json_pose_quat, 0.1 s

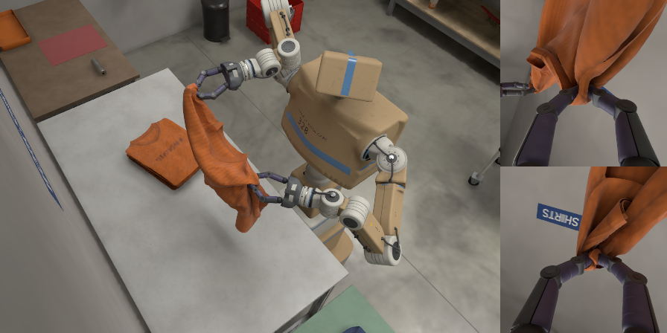R 477 -186 724, 96 -27 -11, 24 94 -23, 1, tips 0 5 143, 0 23 145. L 465 103 549, 55 -83 -9, 70 51 -50, 0, tips 0 9 147, 0 -7 148. Base. Camera 888 606 1558, -36 -45 -82, -80 60 3
{"right": {"position": [0.477, -0.186, 0.724], "rotation": [0.647, 0.018, 0.743, -0.168], "gripper": 0.001, "thumb": [0.000, 0.005, 0.143], "index": [0.000, 0.023, 0.145]}, "left": {"position": [0.465, 0.103, 0.549], "rotation": [0.491, 0.170, 0.718, -0.463], "gripper": 0.000, "thumb": [0.000, 0.009, 0.147], "index": [0.000, -0.007, 0.148]}, "base": [0.000, 0.000, 0.000]}

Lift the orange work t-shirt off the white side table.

{"right": {"position": [0.476, -0.182, 0.717], "rotation": [0.644, 0.010, 0.748, -0.162], "gripper": 0.000, "thumb": [0.000, 0.030, 0.124], "index": [0.000, -0.019, 0.122]}, "left": {"position": [0.458, 0.109, 0.586], "rotation": [0.450, 0.151, 0.724, -0.500], "thumb": [0.000, -0.025, 0.123], "index": [0.000, 0.041, 0.108]}}
